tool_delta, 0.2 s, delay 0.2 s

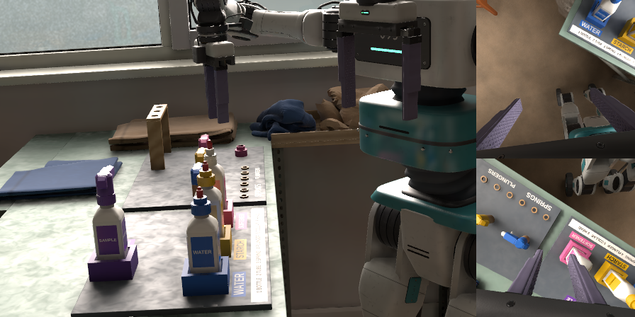R -68 380 1708, 0 100 -1, 37 0 -93, 48. L 209 277 1241, 0 100 0, -57 0 82, 128. Base. Camera 610, -2 27 96, 100 6 0

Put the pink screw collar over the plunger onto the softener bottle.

R542415522500501464500 L500500500500500500500 B500500500
